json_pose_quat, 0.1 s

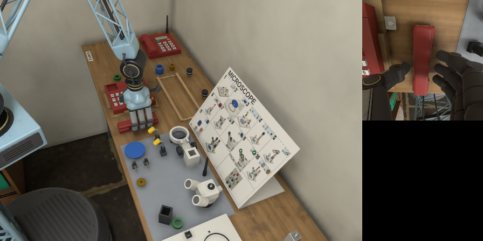R 529 -113 41, 0 0 -100, -38 -92 0, 50, tips 0 -38 176, 30 35 178, 0 35 178, -30 35 178. Base. Camera 21 -802 933, 51 46 -72, 70 -71 5
{"arm": {"position": [0.529, -0.113, 0.041], "rotation": [0.002, -0.981, 0.195, -0.001], "gripper": 0.050, "thumb": [0.000, -0.038, 0.176], "index": [0.030, 0.035, 0.178], "middle": [0.000, 0.035, 0.178], "ring": [-0.030, 0.035, 0.178]}, "base": [0.000, 0.000, 0.000]}

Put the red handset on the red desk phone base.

{"arm": {"position": [0.529, -0.112, 0.038], "rotation": [0.002, -0.981, 0.195, -0.002], "index": [0.030, 0.036, 0.178], "ring": [-0.030, 0.036, 0.178]}}
